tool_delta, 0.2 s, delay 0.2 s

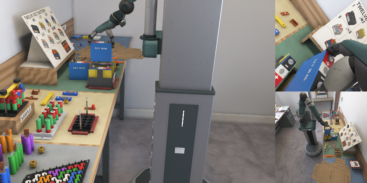R -167 395 1612, -3 99 14, -100 -3 3, 96, tips 15 -6 124, 22 114 118, 4 113 122. Base. Camera 1431, 1 37 93, 100 -4 0

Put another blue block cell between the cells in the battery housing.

R508496517500501500494t499538499i499474506m500477502 B500500500
